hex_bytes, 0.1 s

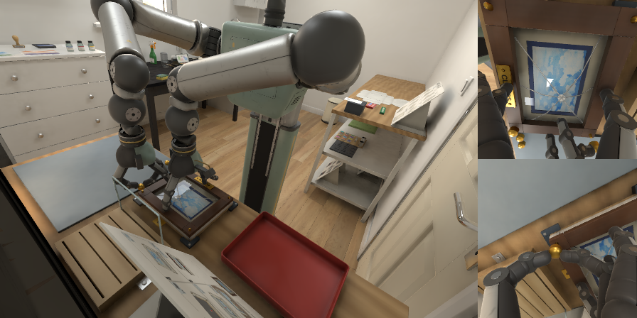R -234 438 471, -1 100 1, 86 0 51, 11, tips 0 -17 130, 23 78 145, 0 11 132, -23 78 145. L -105 447 468, 1 100 2, -60 3 -80, 126, tips 0 73 145, 23 -99 132, 0 -72 146, -23 -100 131. Base. Camera 498, 6 56 83, 99 -11 0

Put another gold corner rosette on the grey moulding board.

82E81A7D68008007F2FFF800800800800800800800800800800800800800800800800800800199800800800800800800800800800800800800800800800
